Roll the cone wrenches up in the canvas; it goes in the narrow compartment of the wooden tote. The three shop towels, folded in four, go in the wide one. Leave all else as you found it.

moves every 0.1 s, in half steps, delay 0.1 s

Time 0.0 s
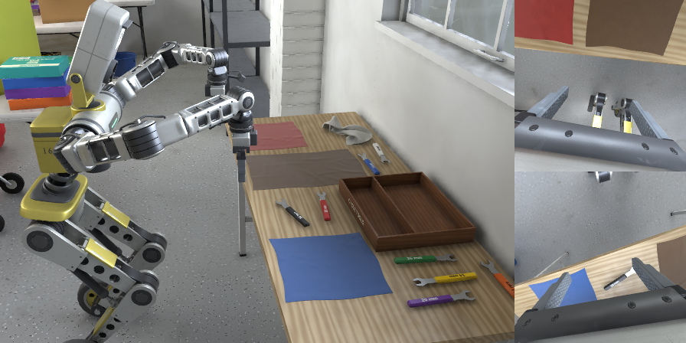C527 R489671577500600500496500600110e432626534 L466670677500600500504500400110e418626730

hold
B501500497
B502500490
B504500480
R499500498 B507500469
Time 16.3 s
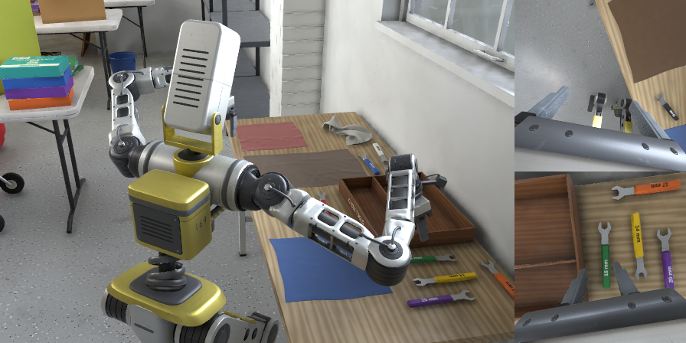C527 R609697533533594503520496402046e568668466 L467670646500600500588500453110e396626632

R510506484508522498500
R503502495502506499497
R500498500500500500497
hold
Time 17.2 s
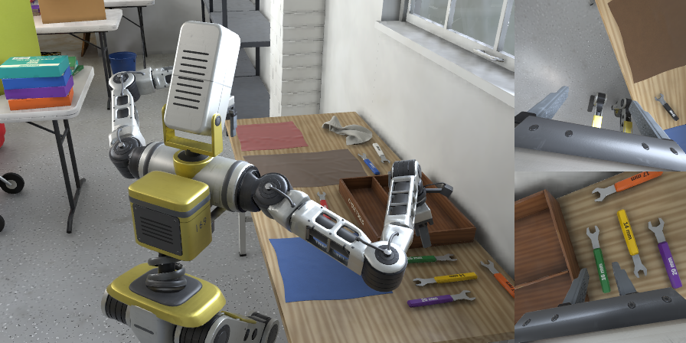C527 R611701530534594502507500400043e566668464 L467670646500600500588500453110e396626632

R499554503e492508494
R499546503e496508499
R501536502e498504501
R500526500e497502499
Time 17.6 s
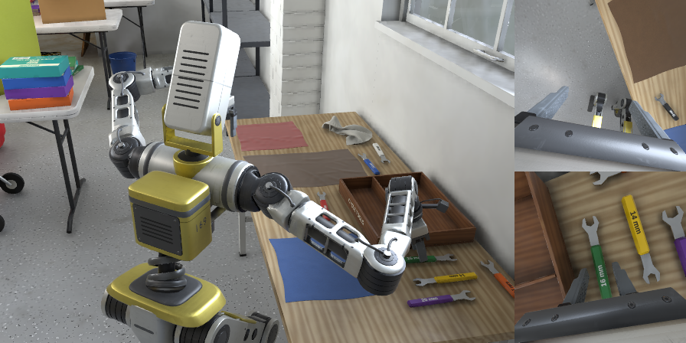C527 R610712531534594503508500400043e565669463 L467670646500600500588500453110e396626632

R500520500
hold
hold
R500500500500500500460
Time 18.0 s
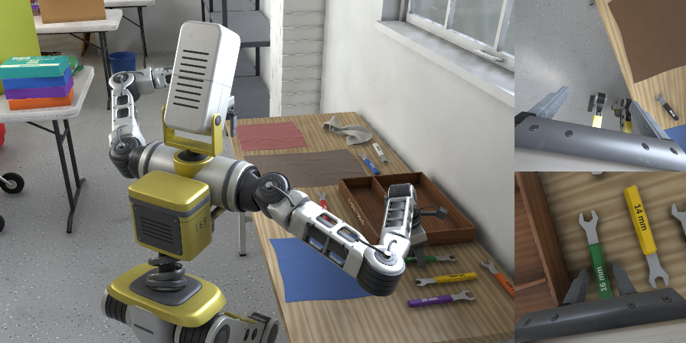C527 R610715531534594503508500400043e564669463 L467670646500600500588500453110e396626632

R500500500500500500460
R500500500500500500460
hold
hold
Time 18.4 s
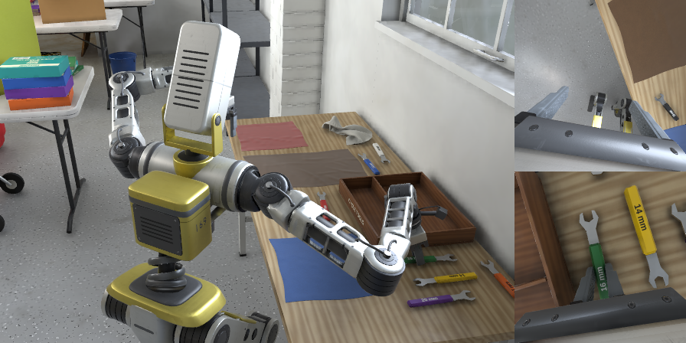C527 R610715531534594503508500400020e564669463 L467670646500600500588500453110e396626632

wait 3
R500468500
R500434500
R499420503e512494513
R495424506498498501500e515496514
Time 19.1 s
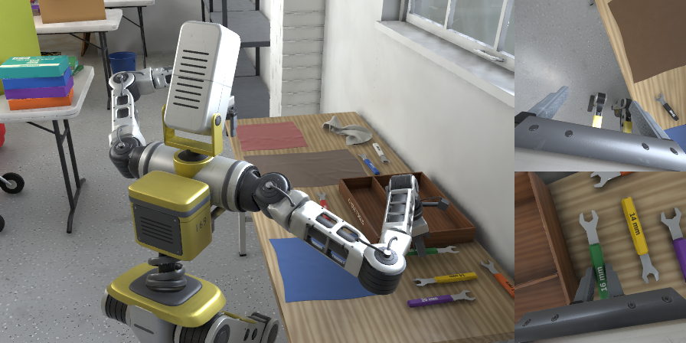C527 R610704531534594503508500400020e566668464 L467670646500600500588500453110e396626632

R489438520499492503500
R478454538497486503500
R466474559497480503500
R455490577497474505500
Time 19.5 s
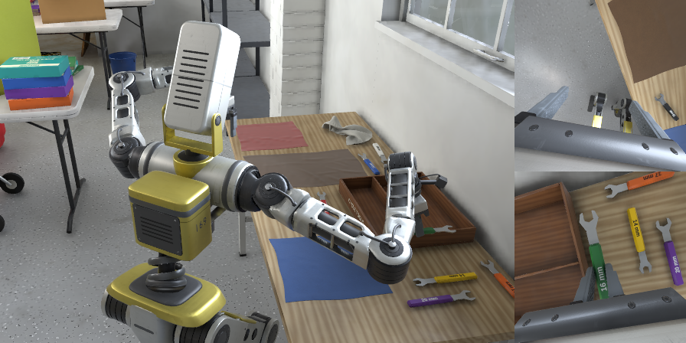C527 R606694539532595504518499402020e571663469 L467670646500600500588500453110e396626632

R451500584498470507500
R450500589498470507500
R448500589497470505500
R448500589497468505500
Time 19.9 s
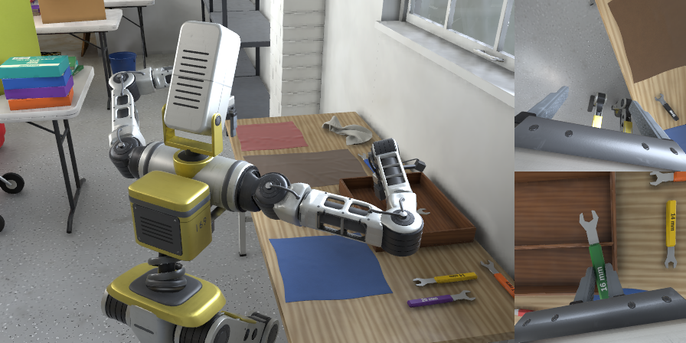C527 R595694557527596508539497408020e579652481 L467670646500600500588500453110e397626632

R447500587499468504500
R449500587499468504500e518450572
R450500589501468504500e512446578
R450498589501468504500e508456579
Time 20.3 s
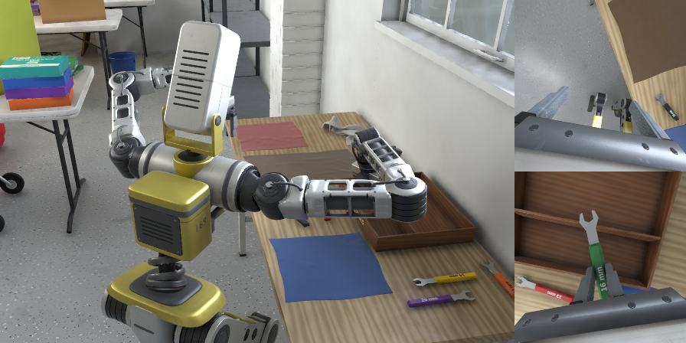C527 R584694576521597513560498420020e583641498 L467670646500600500588500453110e397626632

R447500587501468504500e503464583
R447500587501468504500
R450500589501470502500
R450500589503470501500
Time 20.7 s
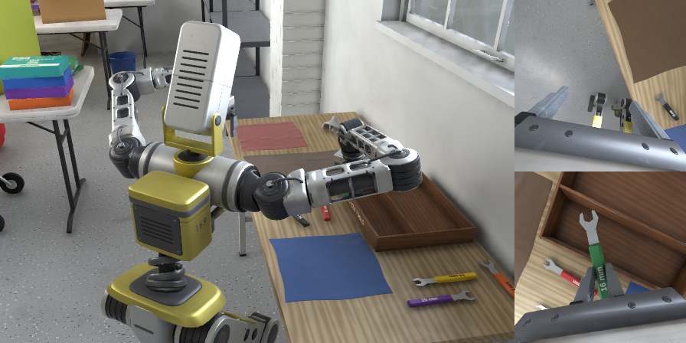C527 R573694595515597517577499436020e583634516 L467670646500600500588500453110e397626632

R450500589503468503500
R449500587505468503500
R449502587504470501500
R451504584504470499500e472494578
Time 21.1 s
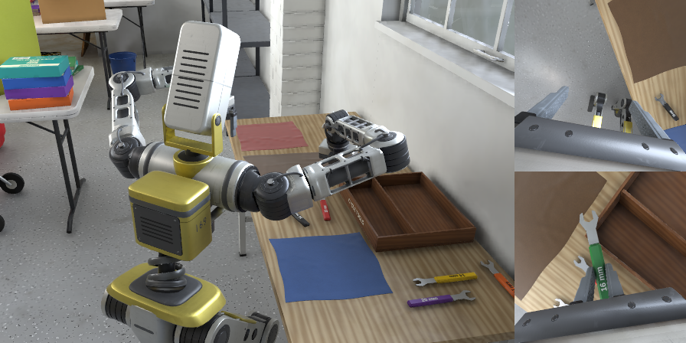C527 R562694614510597522589501455020e579633534 L467670646500600500588500453110e397626632

R451508584504470501500
R454510581504470501500
R453514579504472501500
R455518579506472498500
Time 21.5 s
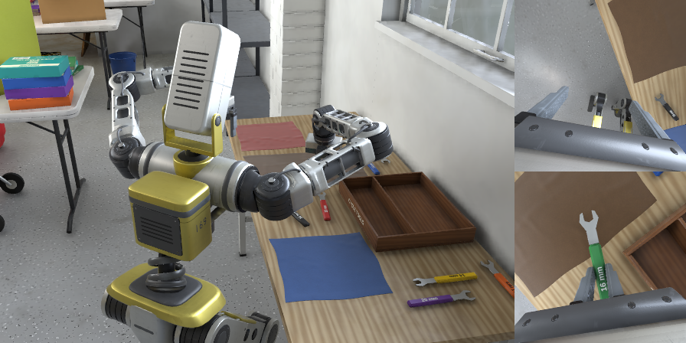C527 R552697632504597526597503476020e572634550 L467670646500600500588500453110e397626632

R457522576506472498500
R457522576506474498500
R457522576506474498500
R457524576506474498500
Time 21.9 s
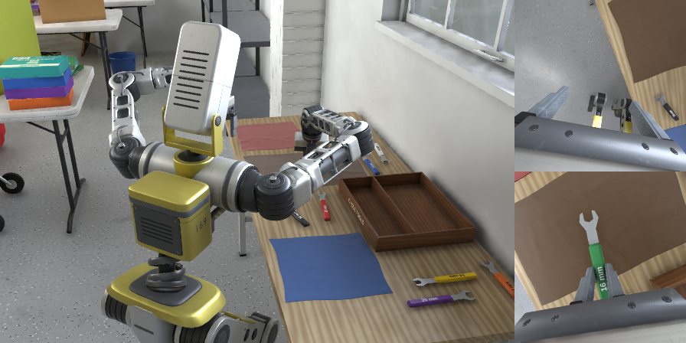C527 R542702648499596529600502496020e563640564 L467670646500600500588500453110e397626632

R458524574508474498500
R459524571508476498500
R469524556506480498500
R478528538504486499500
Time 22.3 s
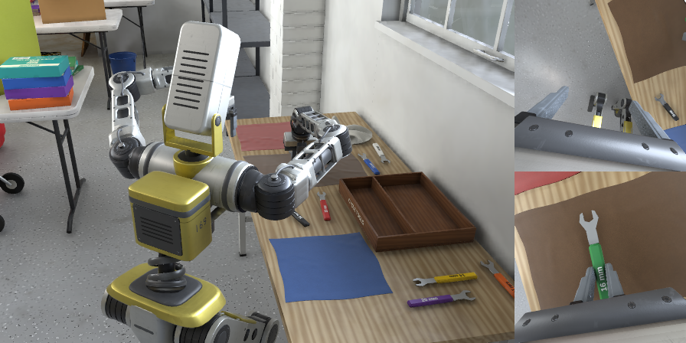C527 R534707663495594533599501514020e551647575 L467670646500600500588500453110e397626632

R491528519
R497528505
R502518499
hold
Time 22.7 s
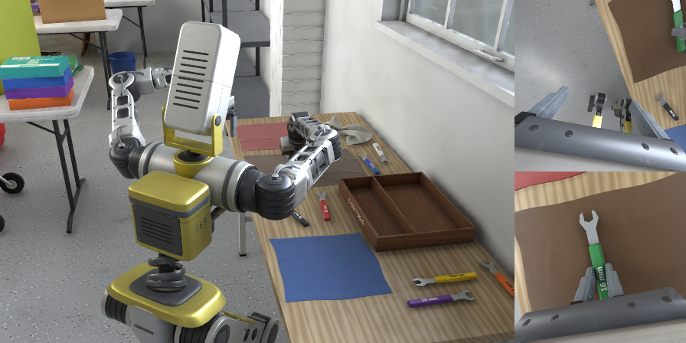C527 R532713665494594533599500517020e548651577 L467670646500600500588500453110e397626632

hold
hold
R500504500
R499508503
R499510504
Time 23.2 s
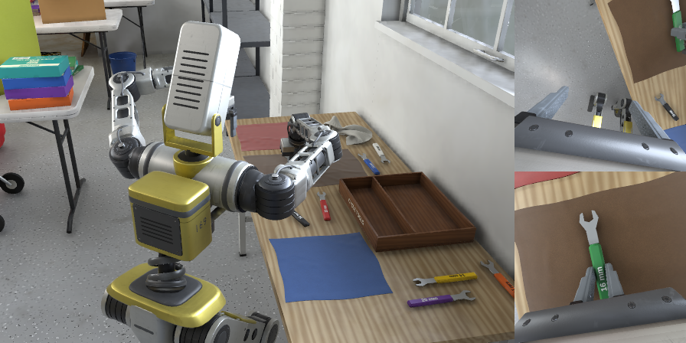C527 R532713666494594533599500517020e548652577 L467670646500600500588500453110e396626632

R499508504
hold
R500502500500500500510
hold
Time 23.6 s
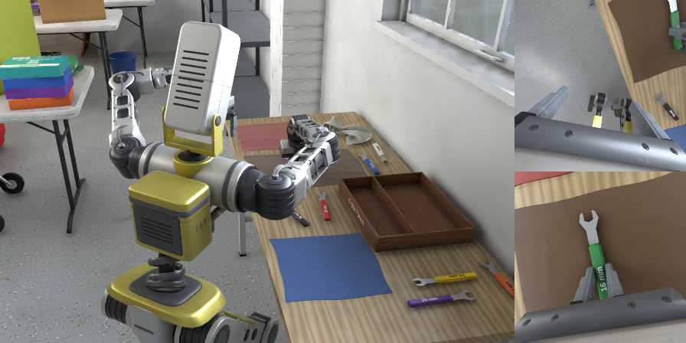C527 R532715666494594533599500517028e547653577 L467670646500600500588500453110e396626632

hold
hold
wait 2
R499472498
R502448493500502500500
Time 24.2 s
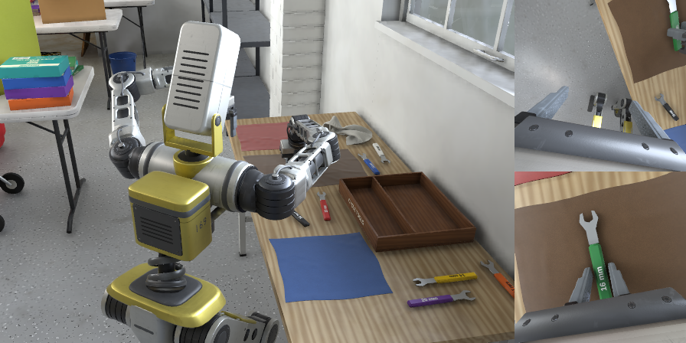C527 R532713666494594533599500516030e547651577 L467670646500600500588500453110e396626632

R514446471498508501500
R525464444496514501500
R535474424497518503500e570456443
R538480413495520504503
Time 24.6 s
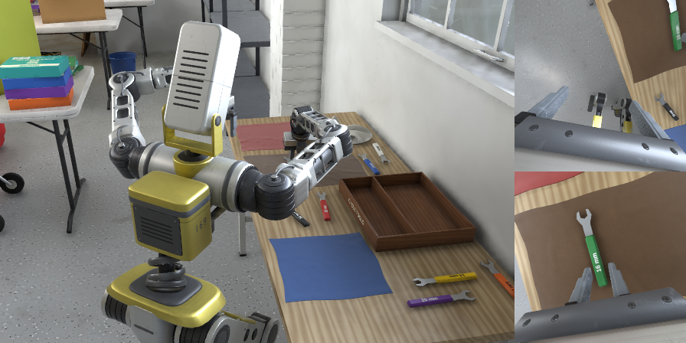C527 R537704656497595532600501508030e558643569 L467670646500600500588500453110e397626632

R539484409495522504500
R539484409494524502500
R539484410492524502500
R539486410493522504500
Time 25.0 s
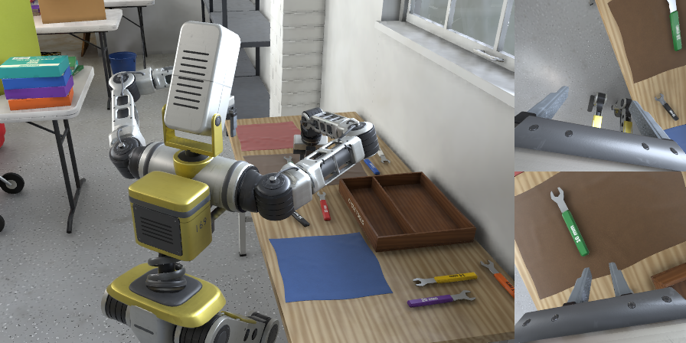C527 R545700636500596529600503491033e570636553 L467670646500600500588500453110e396626632

R541488408495522504500
R541490408494524502500
R541494408494524502500
R539496409494524502503e527494418
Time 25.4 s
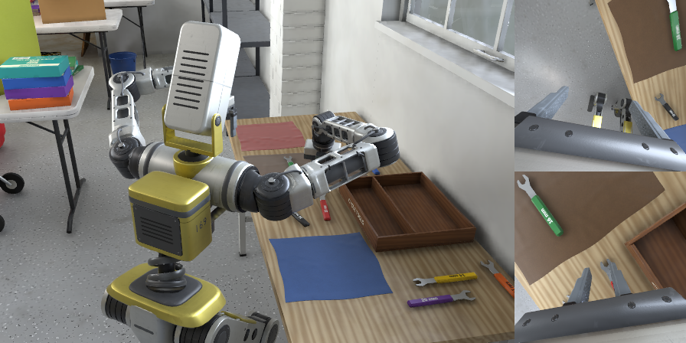C527 R554698617503596526596504474033e579635536 L467670646500600500588500453110e396626632

R541498408496522501500e522498416
R541498408496522499500
R541500408496524499500
R541500408496524501500
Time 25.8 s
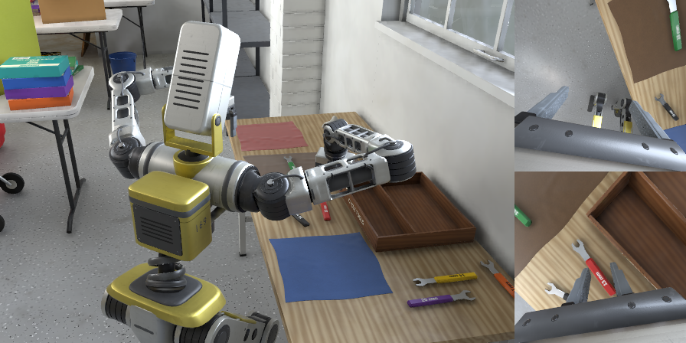C527 R562697597507597523590504457036e583636517 L467670646500600500588500453110e396626632

R541502408496524501500
R539500409496524501500
R539500410496524499500
R541500410496522499503
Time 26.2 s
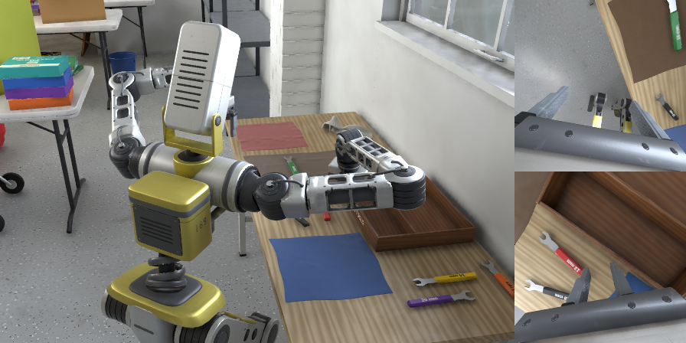C527 R571697577510598520581503442036e583643496 L467670646500600500588500453110e396626632

R541500410496522499500
R541500408497524499500
R541500408497524499500
R541500408497524499500
